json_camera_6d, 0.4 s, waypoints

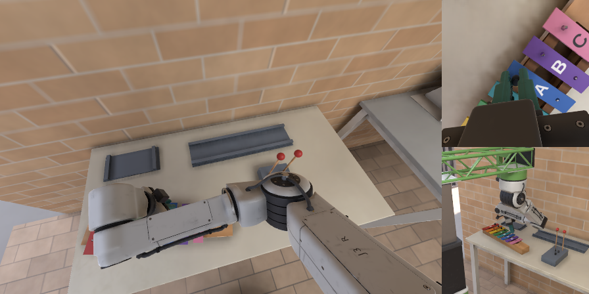R -166 187 532, 19 33 92, 71 60 -36, 13. Base. Camera 1422, 0 -51 -86
{"arm": {"position": [-0.166, 0.187, 0.532], "rotation": [0.678, -0.724, 0.123, 0.710, 0.604, -0.361], "gripper": 0.013}, "base": [0.000, 0.000, 0.000]}

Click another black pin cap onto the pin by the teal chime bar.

{"arm": {"position": [-0.207, 0.194, 0.528], "rotation": [0.679, -0.723, 0.127, 0.712, 0.606, -0.354], "gripper": 0.000}, "base": [0.000, 0.000, 0.000]}
